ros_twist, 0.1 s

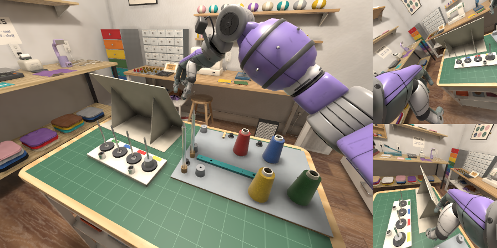R 647 -85 268, -11 38 -92, 96 28 0, 28, tips 15 17 124, 15 76 125, 7 43 74, -10 40 66. L 401 418 317, 0 0 -100, -100 0 0, 40, tips 15 -9 116, 15 -84 116, 7 -43 74, -10 -40 66. Base. Camera 204 -17 434, 83 -16 -54, -19 -98 0

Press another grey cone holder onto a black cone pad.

right_twist: {linear: {x: 0.067, y: -0.169, z: -0.128}, angular: {x: 0.01, y: 0.01, z: 0.40}}
right_gripper: {position: 0.028}
right_thumb: {thumb_x: 0.000, thumb_y: 0.000, thumb_z: 0.000}
right_index: {index_x: 0.000, index_y: 0.000, index_z: 0.000}
right_middle: {middle_x: 0.000, middle_y: 0.000, middle_z: 0.000}
right_ring: {ring_x: 0.000, ring_y: 0.000, ring_z: 0.000}
left_twist: {linear: {x: 0.000, y: 0.000, z: 0.000}, angular: {x: 0.00, y: 0.00, z: 0.00}}
left_gripper: {position: 0.039}
left_thumb: {thumb_x: 0.000, thumb_y: 0.000, thumb_z: 0.000}
left_index: {index_x: 0.000, index_y: 0.000, index_z: 0.000}
left_middle: {middle_x: 0.000, middle_y: 0.000, middle_z: 0.000}
left_ring: {ring_x: 0.000, ring_y: 0.000, ring_z: 0.000}
cmd_vel: {linear: {x: 0.000, y: 0.000}, angular: {z: 0.00}}
